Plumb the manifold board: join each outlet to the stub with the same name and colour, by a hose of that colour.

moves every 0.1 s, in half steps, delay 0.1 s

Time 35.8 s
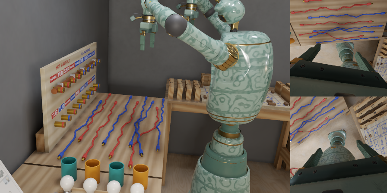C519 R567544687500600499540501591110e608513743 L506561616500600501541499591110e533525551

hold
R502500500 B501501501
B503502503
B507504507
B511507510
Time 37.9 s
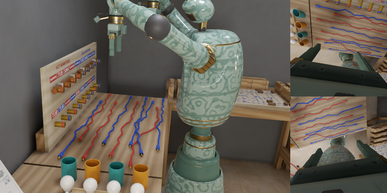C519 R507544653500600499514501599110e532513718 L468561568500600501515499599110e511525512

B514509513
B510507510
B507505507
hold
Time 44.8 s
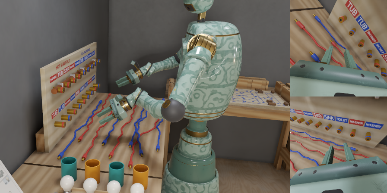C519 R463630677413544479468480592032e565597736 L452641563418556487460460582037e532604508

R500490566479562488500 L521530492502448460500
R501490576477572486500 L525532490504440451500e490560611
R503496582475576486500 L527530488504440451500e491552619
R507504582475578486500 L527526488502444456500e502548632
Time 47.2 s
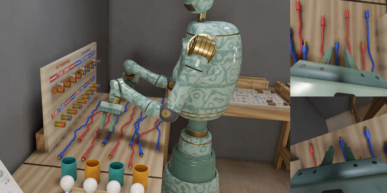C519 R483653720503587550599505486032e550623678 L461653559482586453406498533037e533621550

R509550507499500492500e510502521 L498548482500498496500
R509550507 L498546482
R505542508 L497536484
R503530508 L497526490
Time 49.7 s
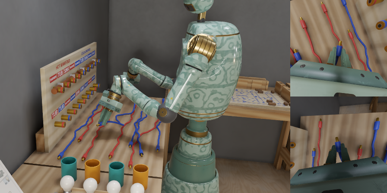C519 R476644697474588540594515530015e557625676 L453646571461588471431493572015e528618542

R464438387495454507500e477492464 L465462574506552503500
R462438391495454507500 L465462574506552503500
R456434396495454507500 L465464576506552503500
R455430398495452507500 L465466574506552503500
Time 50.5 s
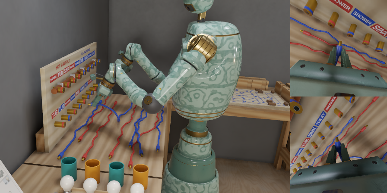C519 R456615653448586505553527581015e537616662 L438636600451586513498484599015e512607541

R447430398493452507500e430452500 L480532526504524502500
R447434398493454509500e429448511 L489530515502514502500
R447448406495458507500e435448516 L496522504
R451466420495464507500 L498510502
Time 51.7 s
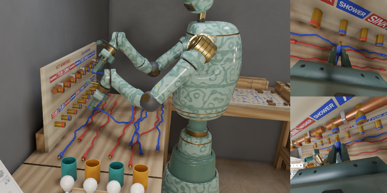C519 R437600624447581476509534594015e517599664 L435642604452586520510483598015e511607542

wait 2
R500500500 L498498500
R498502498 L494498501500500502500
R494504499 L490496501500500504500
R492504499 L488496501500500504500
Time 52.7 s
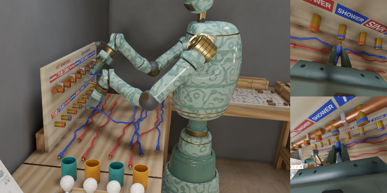C519 R434602623446581476510534593015e516598665 L431642605450584521510482598015e510606543

R484502501 L484500501
R484502501 L484502501
R482502502 L482500502
R478502504 L476500500
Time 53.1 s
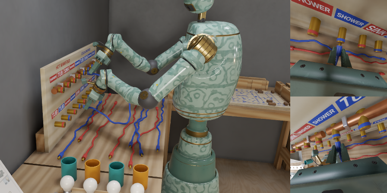C519 R431603623446581476510534593015e515596666 L428642605450584521510482598015e508604545

R474502504 L470500501
R472502507500500500500 L468502501
R467502507 L462502499
R461504508 L458502500
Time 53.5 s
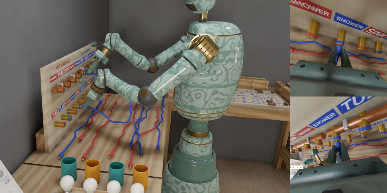C519 R430602624448582475509534593015e513594666 L427642605451585521511482598015e507603546

R465504507 L464502497
L468502499
R478504504 L480502498
R490504503 L494502499
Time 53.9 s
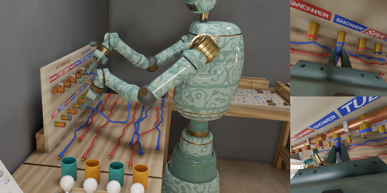C519 R429602624449582475509534593015e512593666 L426642605452585521510482598015e506602547

R498502502 L500500498
R504502502 L504500500
R504502502 L504500500
hold
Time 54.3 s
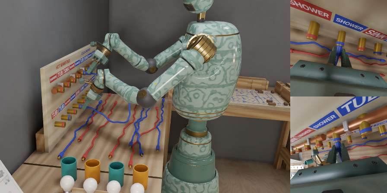C519 R429603624447581475509535593015e514595666 L426642605450584521510482598015e507604546

hold
hold
hold
L502498500 B500500500
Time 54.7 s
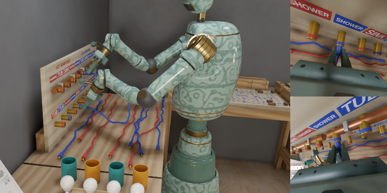C519 R429603624446581475509535593015e514595666 L426642605450584521510482598015e508604546

hold
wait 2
R504500502500500498517 L502498500500500500517
R502498502 L504496500
R506490501 L508490497
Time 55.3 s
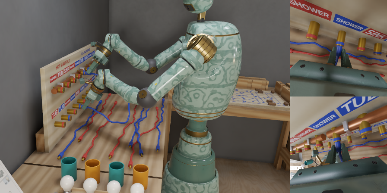C519 R429603624447581475509535593032e514595666 L426642605450584521510482598032e508604546

R511480505 L514482495
R519466514 L521466488
R527456528500504500500 L529448483498500500504
R531462549502512498503 L538432472
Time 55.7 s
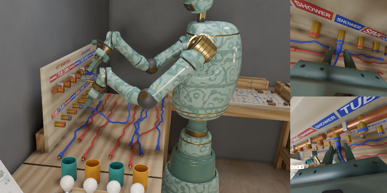C519 R432597626447581475510535593032e514595665 L429637603450584521510482598036e509604542

R529480572504520496504 L543424462500500500503
R525510594507532493500 L546418452
R522538608509540491500 L547414447
R520558615509546491500 L547412445
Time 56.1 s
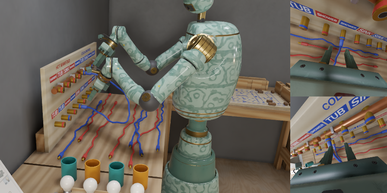C519 R437596642446583487527531591036e518600667 L438620595449584521511482598039e511603532

R521566617509548489500e531536535 L549414445
R521570617509548489500e530534541 L549414443
R523570616509548489500e530530541 L549420443
R522572614509548491500 L547442444
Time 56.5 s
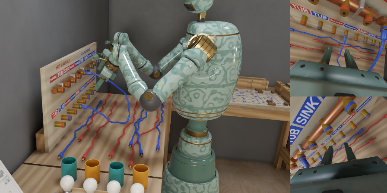C519 R441608663451587507554524581036e522606673 L447605585449584521511482598039e511598524

R520570613509546491500 L545470446498498498500
R516574611509546491500 L540516450498492498500
R510574610509546491500e510504543 L528556457498484498500
R506578606509546489500e502496544 L517590464496472498500
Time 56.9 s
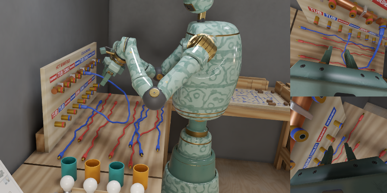C519 R446625690465589530582514556036e528610684 L457600572449584518507483598039e518595510

R503578604509546491500e494488541 L509604469494462499500
R503580604507546491500e489482537 L508610473492454499500
R503578602507544491500e481476534 L508610473492450499500
R502570590507536493500e477472530 L508610473492448499500
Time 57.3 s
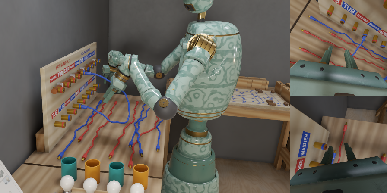C519 R447640709482588543595505530036e527608690 L458619566447585503483487598039e526603512

R501558574506528495500 L506608473492448499500
R499538550504516498500 L498598476492448499500
R499522528500506500500 L486584483492448499500
R499510512 L465562495492448499500
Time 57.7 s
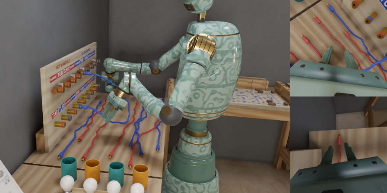C519 R448653726496587550600500509036e522602695 L458644560453585475444493583039e532614523

L444538507492448501500e448512595
R500500498500500500500 L427518515492448501500e427492605
R500498498 L419508519492450499500e416472610
L422502521494456499500e415456600
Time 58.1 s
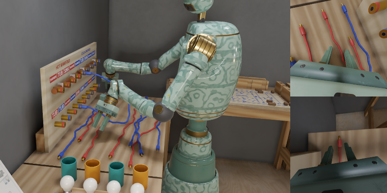C519 R448654727496587550600500509036e522602696 L449652561466584457420498560039e523615539

L432500522494464501500e423446581
L451498516496478502500
L469496511500488502500
hold
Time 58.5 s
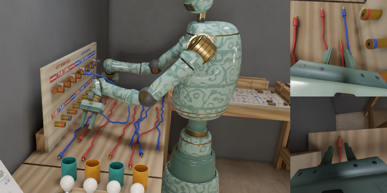C519 R448654727496587550600500509036e522602696 L434653566480581446407501536039e507604558

hold
L498498500
L498498500500500500500
hold
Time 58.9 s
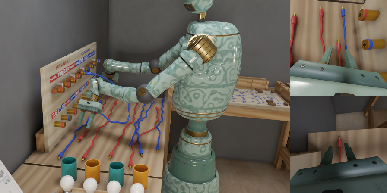C519 R448654727496587550600500509036e522602696 L433653566480582446406500535039e506603558

hold
R500510502 L500510496500500500496
R500524504 L499522490
R501538508 L495534484500498500500
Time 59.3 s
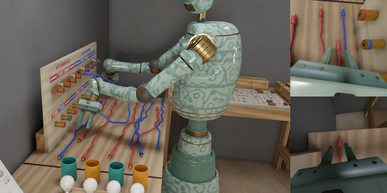C519 R448655727496587550600500509036e522601696 L433654565480582446406501535035e506603558

R501546510 L494542480
R501542512 L494540480
R499534512 L497534484
R499524508 L497526486
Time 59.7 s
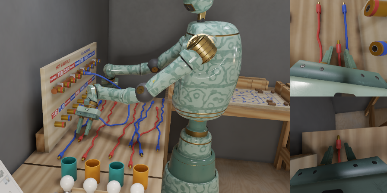C519 R448664729496587550600500508036e520599696 L432662562481582446406500534035e505601558

R499518506 L497518492
R500510504 L500510496
hold
hold
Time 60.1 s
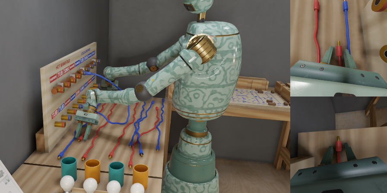C519 R448668730496587550600500508036e519598696 L431666560481582446406500534035e504601559

L500498500500500500465
hold
hold
hold
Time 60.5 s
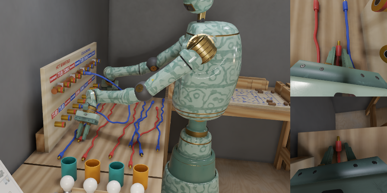C519 R448668730496587550600500509036e519598696 L431666560481582446406500534016e504601559

R500500500500500500464
hold
hold
hold
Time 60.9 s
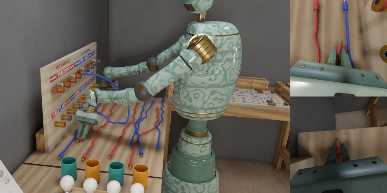C519 R448668730496587550600500509015e519598695 L431666560481582446406500534015e504601559

hold
hold
hold
hold
R502488498 L502492504
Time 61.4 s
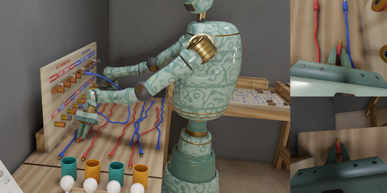C519 R448668730496587550600500509015e519598695 L431666560481582446406500534015e504601559

R502476496502498500500 L503484506500502502500
R503458488504490500500 L505468508502506502500
R502442478506482499500 L507452509502510504500
R503424462510470499500e539534509 L505430514505520508500e524522454
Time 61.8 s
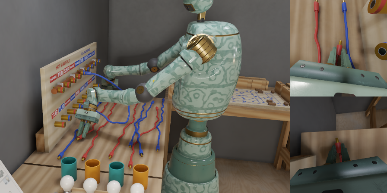C519 R448662729493586551599500513015e523603696 L431661562478582447407499537015e507604555

R503414445514460497500 L504414522507532511500e527520443
R505408427518454496500 L501402536507542513500e523516448
R502408413518452496500 L501398552509546515500e514508461
R499410406518452496500 L498396568509548515500e504500474
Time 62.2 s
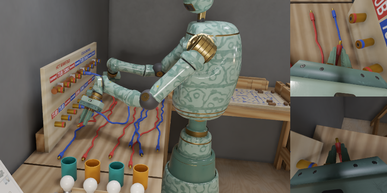C519 R447646719481582554593497537015e529608697 L432646566462582457417490555015e511607546

R497412402518452496500 L499396578510548517500e496492482
R495416398518450496500 L502398584510550517500e491488487
R493418396516450497500 L508402584511550515500e487484489
R490418394516450497500 L518404583511548515500e487484491
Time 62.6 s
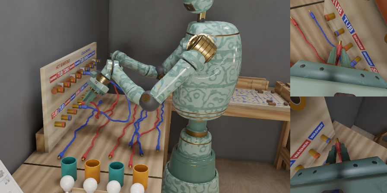C519 R446628699463576554574488566015e531611692 L432624582441578480443477579015e510606542

R490420394516452497500 L526404584512548517500e485484493
R492420394516454499500 L536406583510550517500e486486495
R495420396514458499500 L539408581509548515500e484484499
R505420405510470499500 L539418571509542513500e484482501
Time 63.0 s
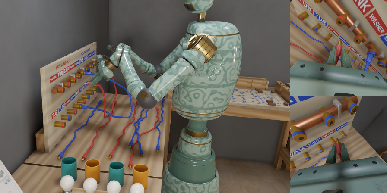C519 R444609674445570545543477587015e524607682 L438602601429570512481465592015e507602541

R518420416506480499500 L534434559509534511500
R528428435 L524456540507524507500
R530442455502498500500 L512474523504514504500
R524464476
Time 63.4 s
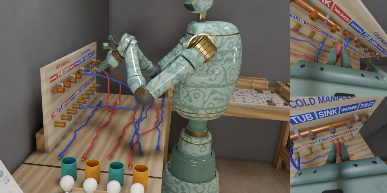C519 R447594659440569540531474591015e522605670 L444590611429564530503460591015e505600541

R515480489
L502500502500500500500
L502498500
L502498500
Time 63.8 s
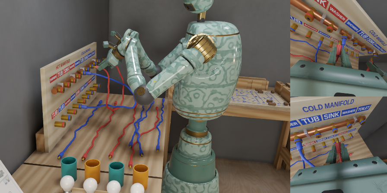C519 R450589655440569541531473591015e522604662 L445589612429563533506459591015e504599542

hold
hold
R502498500
hold
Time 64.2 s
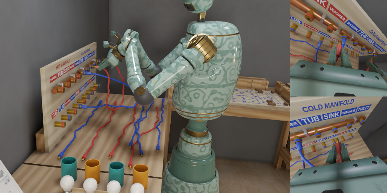C519 R450589655440569541531473591015e522604662 L445589612429563533506459591015e504599542

hold
B500503500
B500511500
B500523500
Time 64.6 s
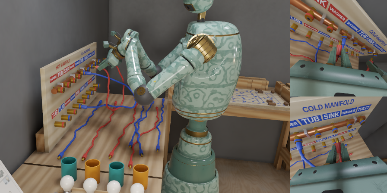C519 R450589655440569541531473591015e522604660 L445589612429563532506459591015e504599540

B501535500
B501543500
B500549500
B500551500
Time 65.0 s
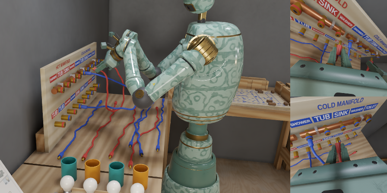C519 R448589639440569541531473591015e520604644 L442589596429563533506459591015e502599523

B500549500
B501544500
B501536500
B500525500
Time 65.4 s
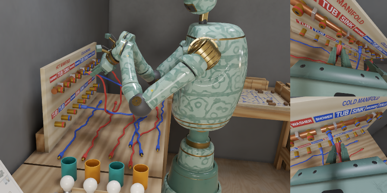C519 R446589619440569541531473591015e518604625 L440589576429563533506459591015e500599505

B500512500
hold
hold
hold
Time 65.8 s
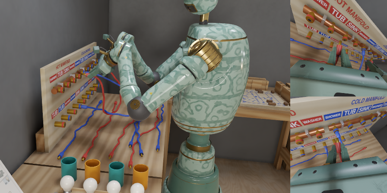C519 R445589615440569541531473591015e517604622 L440589572429563533506459591015e499599501

hold
hold
hold
hold
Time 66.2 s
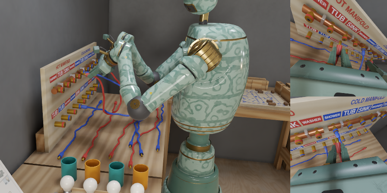C519 R445589615440569541531473591015e517604622 L440589572429563533506459591015e499599502

hold
hold
hold
hold
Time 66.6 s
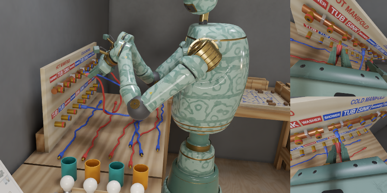C519 R445589615440569541531473591015e517604622 L440589572429563533506459591015e499599502

hold
hold
hold
R495500514494498499500 L500500502
R489500531486496499500 L499502506498502498500
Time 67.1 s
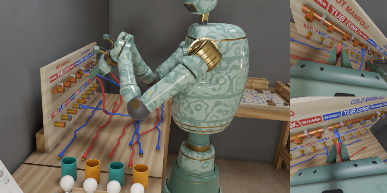C519 R445589615440569541531473591015e517604622 L440589572429563533506459591015e499599502

R479504556476492498500 L497504514495504494500
R471512575465488495500 L498508518493504493500
R474528589457484494500e501506574 L496510520491504493500
R482542590453484494500e514514583 L494512521491506491500
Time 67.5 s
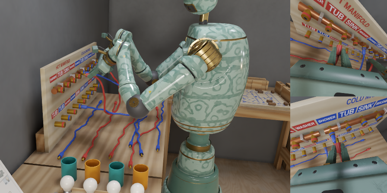C519 R440592628440578521524492597015e517605634 L439590575433567532506462592015e497598505

R495562577453484494500 L494512523491506491500
R503578558453484494500 L494514521491506491500
R506592526455486496500 L494514519491506491500
R506600497461488495500 L493516517491504491500
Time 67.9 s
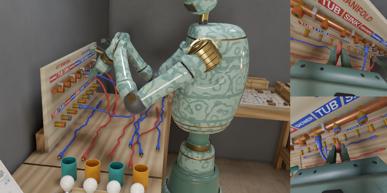C519 R439604641443582490515522597015e522609645 L437593579438572530508467594015e495596509

R503608472474492496500 L491516515493504493500
R502610456484494497500 L489518515493504493500
R497600448 L485518511493504495500
R493586448 L483518510496504496500
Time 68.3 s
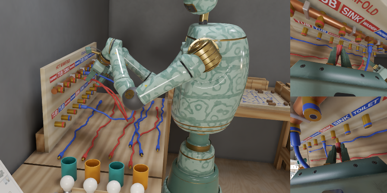C519 R439629636446578469509542590015e534617645 L435597583444578528509473596015e493593514

R487566449 L486516505
R485548449500500500500 L490510501
R486530459
R489520469
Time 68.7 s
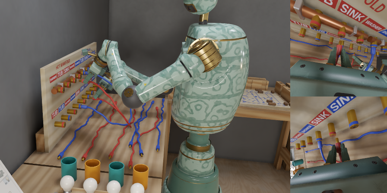C519 R437642626446578468509543590015e536618640 L432600584445579527510474596015e493593514

R494510482
R499504492
hold
hold
